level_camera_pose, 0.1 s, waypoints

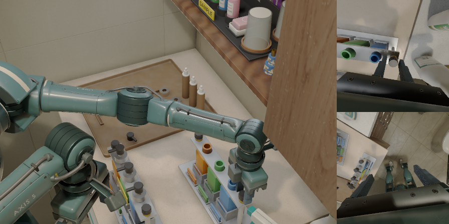R -161 710 472, 0 100 0, -39 0 -92, 110. L 174 917 691, 0 100 0, 35 0 -94, 33. Base. Camera 1063, -1 67 74, 100 2 0
R460677368500600500461500408110 L544729423500600500535500406033 B500500500

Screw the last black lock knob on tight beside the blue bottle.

L544729423500600500535500406016
